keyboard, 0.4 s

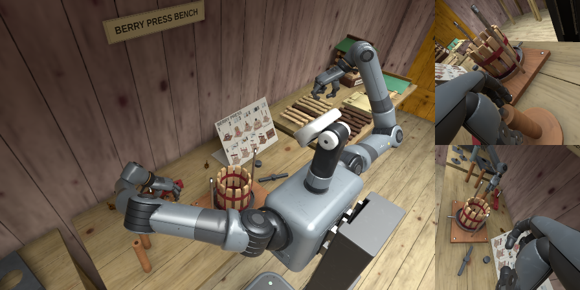R 441 575 959, 0 100 1, -100 0 -5, 16, tips 17 24 107, 26 69 109, 6 44 75, -13 41 67. L -229 916 693, 0 100 -1, -95 0 -32, 51, tips 17 -13 123, 27 -80 125, 6 -81 124, -13 -40 67. Base. Camera 1057, -1 66 75, 100 1 0

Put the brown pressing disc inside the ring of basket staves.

L> x12 thumb 0 -6 0 index 0 6 0 middle 0 7 0
